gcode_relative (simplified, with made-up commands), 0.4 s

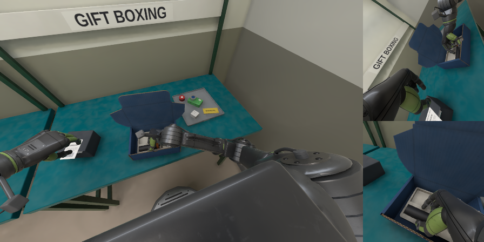R 383 33 40, -8 49 -87, 98 -10 -15, 18, tips 16 24 124, 16 71 125, 7 44 63, -10 42 57, -22 41 51. L 398 278 177, 41 1 -91, -55 80 -24, 13, tips 15 -27 124, 15 -66 126, 6 -44 74, -10 -40 66, -21 -39 60. Base. Head -20 53. Camera 90 -24 585, 56 -21 -80, -35 -94 0

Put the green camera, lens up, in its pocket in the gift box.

T1 G91 G1 X0.6 Y-0.8 Z16.4 A0.0 B0.0 C0.0 S19.7
T1 M100 (thumb) -1.1 -0.4 0.0
T1 M100 (index) -1.0 -0.3 0.0
T1 M100 (middle) 0.0 -0.2 6.8
T1 M100 (ring) 0.1 -0.7 4.9
T1 M100 (little) 0.8 -0.6 3.8
T2 G91 G1 X0.0 Y0.0 Z0.0 A0.0 B0.0 C0.0 S13.1
